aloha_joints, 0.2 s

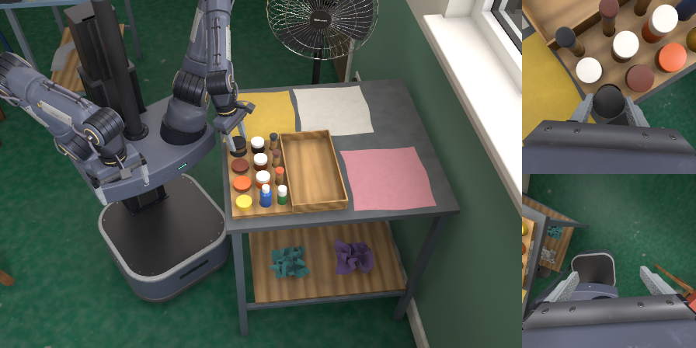R joints -11 7 7 91 -20 88 20, 396 -204 216, 0 0 -100, 0 -100 0, 110. L joints -52 -6 -32 136 -41 52 65, 308 210 62, 23 9 -97, 36 -93 0, 55. Torso joints 382. Base. Camera 1276 -413 1238, -52 39 -76, 60 80 -1
[-0.902, -0.113, -0.563, 2.377, -0.720, 0.910, 1.139, 0.50, -0.186, 0.125, 0.126, 1.594, -0.348, 1.538, 0.343, 1.00, 0.382, 0.000, 0.000, 0.000]

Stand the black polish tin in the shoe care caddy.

[-0.900, -0.113, -0.563, 2.377, -0.721, 0.909, 1.138, 0.46, -0.186, 0.125, 0.126, 1.594, -0.348, 1.538, 0.343, 1.00, 0.382, 0.000, 0.000, 0.000]
